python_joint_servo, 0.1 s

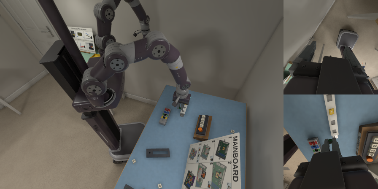R joints -7 53 19 86 1 21 -55, 485 -137 72, 2 1 -100, 87 -49 1, 13. L joints 42 19 30 102 0 29 -42, 328 428 207, 0 0 -100, 0 -100 0, 94. Torso joints 849. Base. Camera 303 -645 805, -6 67 -74, 99 -5 -13
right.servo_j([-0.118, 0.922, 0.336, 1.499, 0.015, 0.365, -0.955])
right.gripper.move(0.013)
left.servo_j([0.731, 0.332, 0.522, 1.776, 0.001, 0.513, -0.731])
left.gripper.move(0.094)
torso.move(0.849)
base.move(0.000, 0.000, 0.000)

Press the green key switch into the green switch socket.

right.servo_j([-0.114, 0.801, 0.420, 1.669, 0.023, 0.240, -0.969])
right.gripper.move(0.000)
